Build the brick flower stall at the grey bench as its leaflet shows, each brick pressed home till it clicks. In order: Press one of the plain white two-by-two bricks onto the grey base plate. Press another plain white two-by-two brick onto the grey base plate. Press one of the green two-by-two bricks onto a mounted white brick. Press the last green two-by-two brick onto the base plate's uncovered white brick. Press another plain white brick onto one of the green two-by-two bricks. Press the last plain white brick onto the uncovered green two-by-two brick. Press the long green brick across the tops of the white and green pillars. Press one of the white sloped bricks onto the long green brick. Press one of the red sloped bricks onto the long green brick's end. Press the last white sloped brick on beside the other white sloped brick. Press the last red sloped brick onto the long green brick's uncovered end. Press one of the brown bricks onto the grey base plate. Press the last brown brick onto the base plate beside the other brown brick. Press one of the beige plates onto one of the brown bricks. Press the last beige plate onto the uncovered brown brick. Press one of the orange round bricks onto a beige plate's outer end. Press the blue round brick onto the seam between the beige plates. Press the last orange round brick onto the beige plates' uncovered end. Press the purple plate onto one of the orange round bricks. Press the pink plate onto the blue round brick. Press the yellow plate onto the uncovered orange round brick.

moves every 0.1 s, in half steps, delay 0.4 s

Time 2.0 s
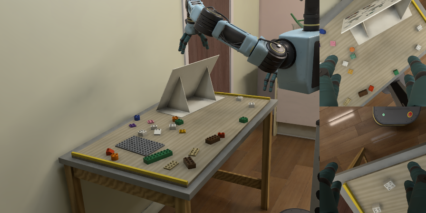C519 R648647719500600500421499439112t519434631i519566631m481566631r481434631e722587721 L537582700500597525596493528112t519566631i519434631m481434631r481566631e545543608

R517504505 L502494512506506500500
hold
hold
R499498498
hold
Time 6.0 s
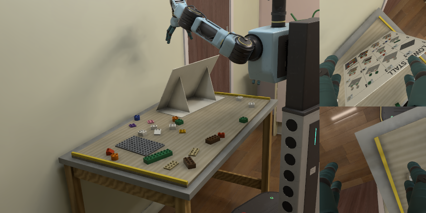C519 R643650769500600500421500439112t519434631i519566631m481566631r481434631e718583756 L521578758503594533598491517112t519566631i519434631m481434631r481566631e531545666

L510504492498502501500t500492500i500508500m500508500r500492500
L521510488496504501500t500488500i500512500m500512500r500488500
L539520484494508500500t500489500i500512500m500512500r500488500
L554528478494508500500t500489500i500511500m500511500r500489500
L575540471494510500500t500489500i500511500m500511500r500489500
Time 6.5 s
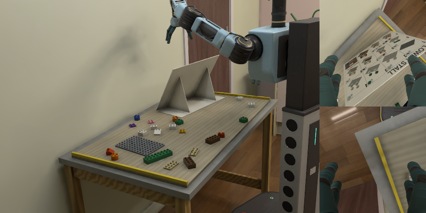C519 R643650769500600500421500439112t519434631i519566631m481566631r481434631e718583756 L521578758503594533598491517112t519566631i519434631m481434631r481566631e531545666

L591548465494510500500t500489500i500511500m500511500r500489500
L603554461492510501500t500489500i500511500m500511500r500489500
L608558459491510499500t500489500i500511500m500511500r500489500
L611560460491510499500t500489500i500511500m500511500r500489500e503492497
L611560460491510499500t500488500i500511500m500511500r500489500
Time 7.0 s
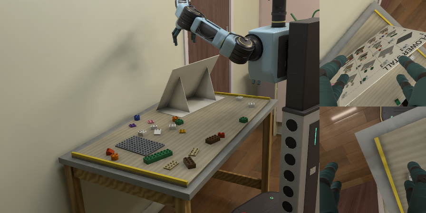C519 R643650769500600500421500439112t519434631i519566631m481566631r481434631e718583756 L530583755503596529599492513082t519549631i519450631m481450631r481550631e530544663

L610560458492510501500t500488500i500512500m500512500r500488500
L610560458492510501500t500487500i500512500m500512500r500488500
L610558458492510501500t500489500i500513500m500513500r500487500
L610558458492510501500t500494499i500508499m500508499r500492499
L611558460492510501500t500496499i500506499m500507499r500494499
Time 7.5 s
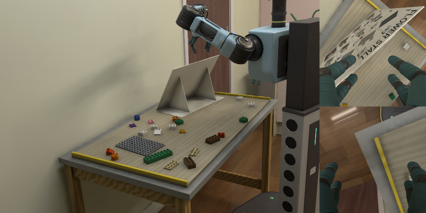C519 R643650769500600500421500439112t519434631i519566631m481566631r481434631e718583756 L552596747504597523600494506049t519531631i519466632m481466632r481534632e529543660

L609560461492510501500t500497499i500504499m500504499r500496499e536494542
L608560459492510501500t500494498i500509497m500509497r500491497
L608560459492510501500t500499500i500503499m500503499r500497499
L608558459494510500500t500495499i500508498m500508498r500492498
L608560459494510500500t500501501i500500501m500500501r500500501
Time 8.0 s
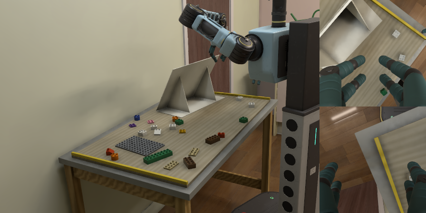C519 R643650769500600500421500439112t519434631i519566631m481566631r481434631e718583756 L576608738504598517600496500020t519517631i519480631m481481631r481520631e533542665

L605568460494510500500t500503501i500497502m500497502r500503502
L595578463492508501500i500496502r500504502
L578592470492508501500e567530561
L560606478494510502500
L537616485494510502500
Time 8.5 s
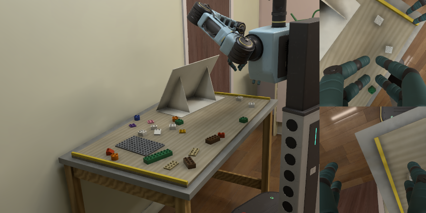C519 R643650769500600500421500439112t519434631i519566631m481566631r481434631e717583756 L599622730503599512600497493007t519512630i519488629m481489629r481512629e543541676

L518620491494510502500
L505610496494510502500
L499594498494510502500e511576530
L499570498494508502500e499570522
L499548496497508503500e497556514
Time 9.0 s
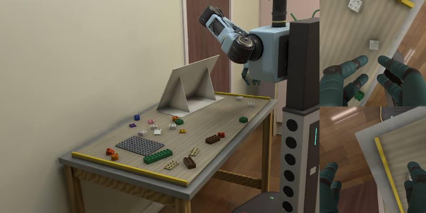C519 R643650769500600500421500439112t519434631i519566631m481566631r481434631e717583756 L616642724502600505599499486015t519516631i519485631m481484631r481515631e557548688

L499526496e496536508
Le499514503
L499502498500500500500
hold
hold
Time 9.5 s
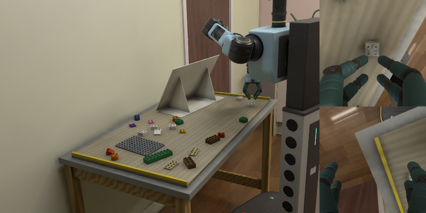C519 R643650769500600500421500439112t519434631i519566631m481566631r481434631e717583756 L617661724500600500598500479015t519516631i519485631m481484631r481515631e560562695

hold
hold
hold
L499500498
hold
hold
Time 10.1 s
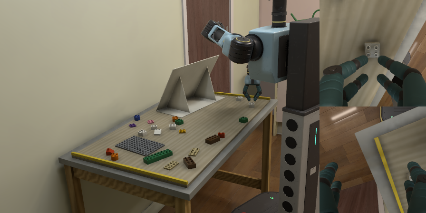C519 R643650769500600500421500439112t519434631i519566631m481566631r481434631e717583756 L616663724500600500598500478015t519516631i519485631m481484631r481515631e560564695

L501506502
L499516504e497524503
L499524504e493538505
L499526503e492536503
L498524501e494532502
L499522498t500495500i500505500m500505500r500495500e494532502
L499516498e494528500
Lt500495500i500505500m500505500r500495500e491526499
L499506498t500498499i500504498m500505498r500496498
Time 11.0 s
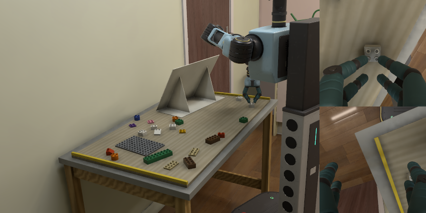C519 R643650769500600500421500439112t519434631i519566631m481566631r481434631e717583756 L616666725500600500598500478015t519516631i519485631m481484631r481515631e559569696

L499502498t500494498i500511496m500510496r500490496
Lt500490495i500515493m500514493r500486493
L499500498i500516493m500513494r500487494
L501490497m500511495
L499476496t500490496e488498496
